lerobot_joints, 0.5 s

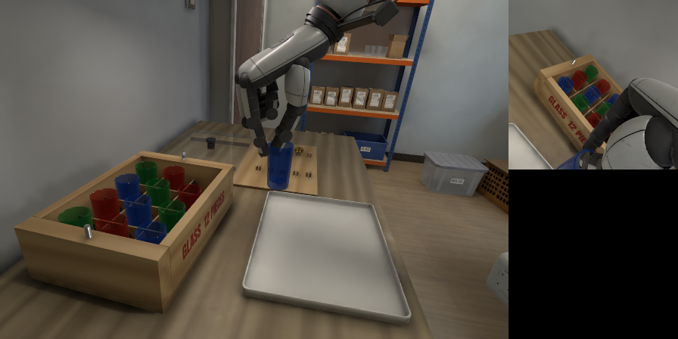R joints 31 5 110 19 47 -67, 578 -201 197, -3 0 -100, 100 8 -3, 0, tips 21 55 176, 23 74 178, 9 64 90, -14 60 80, -31 60 73. Torso joints 475. Base. Camera 626 284 376, -5 -91 -42, -100 3 6
{"j1.pos": 30.7, "j2.pos": 4.5, "j3.pos": 109.7, "j4.pos": 19.5, "j5.pos": 46.6, "j6.pos": -67.3, "grip.pos": 0, "thumb_x.pos": 21.3, "thumb_y.pos": 55.4, "thumb_z.pos": 175.9, "index_x.pos": 23.5, "index_y.pos": 73.9, "index_z.pos": 178.0, "middle_x.pos": 9.3, "middle_y.pos": 64.0, "middle_z.pos": 89.7, "ring_x.pos": -14.5, "ring_y.pos": 59.7, "ring_z.pos": 79.8, "little_x.pos": -31.3, "little_y.pos": 59.8, "little_z.pos": 72.5, "t1.pos": 475.2, "forward.pos": 0.0, "left.pos": 0.0, "turn_left.pos": 0.0}

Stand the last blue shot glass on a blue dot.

{"j1.pos": 31.6, "j2.pos": 27.1, "j3.pos": 79.3, "j4.pos": 15.2, "j5.pos": 63.0, "j6.pos": -80.6, "grip.pos": 0, "thumb_x.pos": 22.5, "thumb_y.pos": 68.4, "thumb_z.pos": 171.7, "index_x.pos": 25.4, "index_y.pos": 61.8, "index_z.pos": 173.9, "middle_x.pos": 9.3, "middle_y.pos": 64.1, "middle_z.pos": 89.6, "ring_x.pos": -14.4, "ring_y.pos": 61.5, "ring_z.pos": 78.9, "little_x.pos": -30.7, "little_y.pos": 59.8, "little_z.pos": 72.3, "t1.pos": 475.2, "forward.pos": -0.2, "left.pos": -0.1, "turn_left.pos": 0.0}
